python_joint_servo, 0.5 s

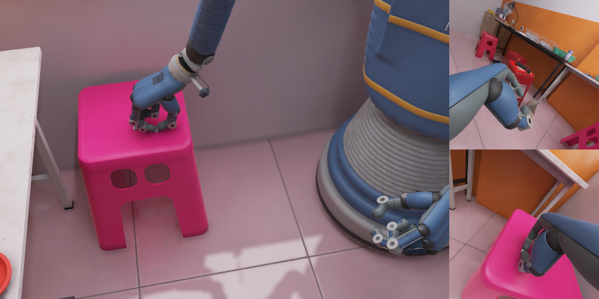R joints 109 13 -28 107 -1 32 36, 557 -672 462, 3 -3 -100, 65 -76 5, 0, tips 29 58 176, 33 89 178, 11 70 108, -19 67 95. L joints 96 7 13 121 -26 84 44, 562 32 542, 31 -82 -48, -95 -32 -6, 19, tips 29 -44 176, 31 -106 178, 11 -71 119, -18 -65 107. Torso joints 16. Camera 1289 95 1573, -53 -37 -76, -56 83 -1
right.servo_j([1.897, 0.234, -0.482, 1.868, -0.024, 0.561, 0.632])
right.gripper.move(0.000)
right.move_thumb(0.029, 0.058, 0.176)
right.move_index(0.033, 0.089, 0.178)
right.move_middle(0.011, 0.070, 0.108)
right.move_ring(-0.019, 0.067, 0.095)
left.servo_j([1.678, 0.123, 0.236, 2.113, -0.458, 1.470, 0.761])
left.gripper.move(0.019)
left.move_thumb(0.029, -0.044, 0.176)
left.move_index(0.031, -0.106, 0.178)
left.move_middle(0.011, -0.071, 0.119)
left.move_ring(-0.018, -0.065, 0.107)
torso.move(0.016)

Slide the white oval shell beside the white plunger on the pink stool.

right.servo_j([1.896, 0.236, -0.480, 1.868, -0.031, 0.566, 0.629])
right.move_thumb(0.029, 0.061, 0.175)
right.move_index(0.033, 0.088, 0.178)
right.move_middle(0.011, 0.070, 0.107)
right.move_ring(-0.019, 0.066, 0.096)
left.gripper.move(0.018)
left.move_index(0.030, -0.106, 0.178)
left.move_middle(0.011, -0.071, 0.120)
